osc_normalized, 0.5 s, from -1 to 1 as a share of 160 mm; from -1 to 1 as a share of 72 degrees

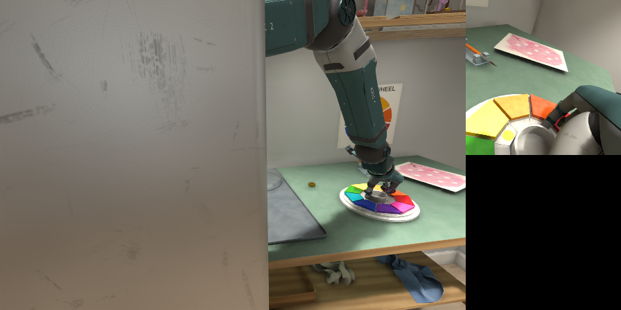R 363 -621 37, 34 -1 -94, -2 -100 0, 33, tips 15 13 125, 15 78 125, 7 44 65. Base. Camera -211 -99 406, 95 -8 -31, -10 -99 -6

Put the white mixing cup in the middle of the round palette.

[0.002, -0.005, -0.005, 0.000, 0.000, 0.000, 0.14, -0.001, -0.081, 0.003, -0.004, 0.081, 0.005, 0.000, 0.000, 0.000, 0.000, 0.000, 0.000]
